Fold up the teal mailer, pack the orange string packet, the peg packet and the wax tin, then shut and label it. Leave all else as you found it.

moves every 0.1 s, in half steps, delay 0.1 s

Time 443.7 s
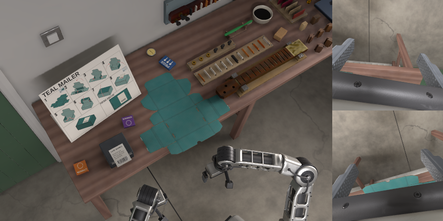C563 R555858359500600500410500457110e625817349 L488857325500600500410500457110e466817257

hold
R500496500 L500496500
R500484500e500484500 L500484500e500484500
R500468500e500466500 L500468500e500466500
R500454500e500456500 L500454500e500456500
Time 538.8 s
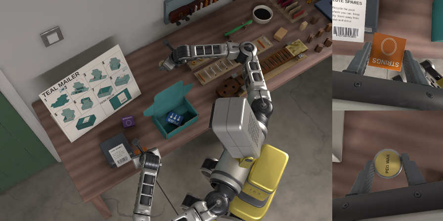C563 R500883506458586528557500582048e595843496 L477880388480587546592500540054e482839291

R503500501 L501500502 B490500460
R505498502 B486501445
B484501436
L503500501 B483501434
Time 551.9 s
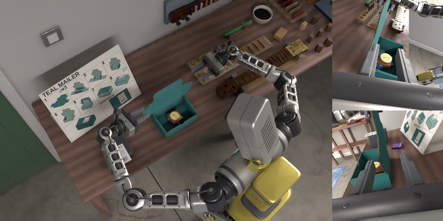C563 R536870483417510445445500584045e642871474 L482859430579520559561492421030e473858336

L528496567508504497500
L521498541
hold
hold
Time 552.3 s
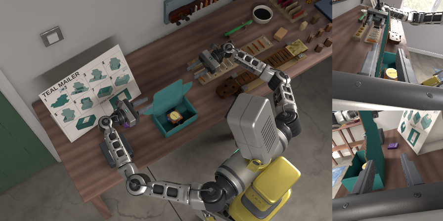C563 R533872487417510445445500584045e637872475 L486858442583510554555499416030e476860349

hold
R468510482 L522500515
R439518466 L545500531500500500497e502500506
R450514471500498500500 L556502538
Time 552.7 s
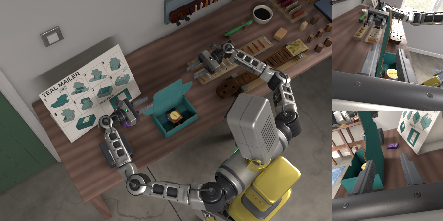C563 R531872485417510446445500584045e636872475 L487857443583511555555499417030e476860350

L555500536
L557500535
L552500533500498500500
L531500521
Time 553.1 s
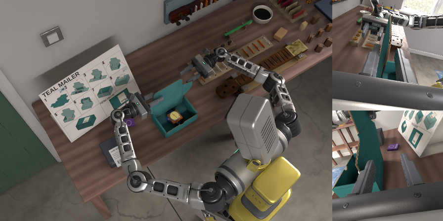C563 R525874482417510445445500583045e632874474 L499858450583511555555499417027e477861353

R500500500 L511500507
hold
hold
L500500500500500500473
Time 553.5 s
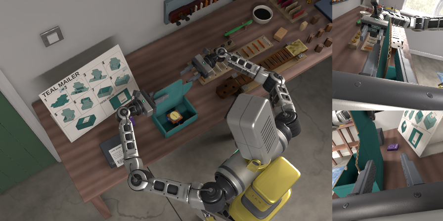C563 R525874482417510445445500583045e632874474 L503858453583511555556499417027e477862354

hold
hold
hold
R501500497500500500510
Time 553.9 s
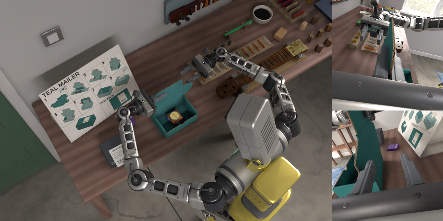C563 R525874482417510445445500583045e632874474 L503858453583511555556499417002e477862354

R509498482
R517496464500500500503
R518494449
R510490437
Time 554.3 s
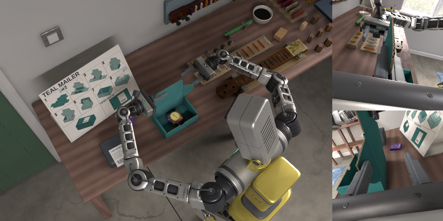C563 R527874477417511445445500583058e635874474 L503858453583511554555499416002e477862354

R487490434
R469490441 L499502503501496502500
R456488458
R454488472500500500486
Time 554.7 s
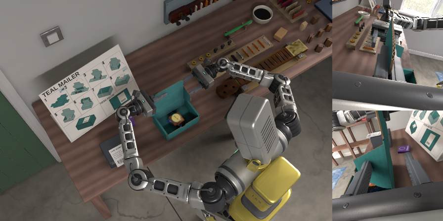C563 R525872466417511445445500583058e638875473 L503858453583510554554499416002e478862354

R457494481
R466498487
R480500492
hold
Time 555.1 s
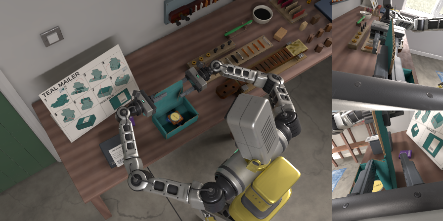C563 R516871461417511445444500583044e631875474 L503858453583511555556499417002e477862354

R498502501
R498502501500500500460
R500502500500500500460
R501500502500500500468
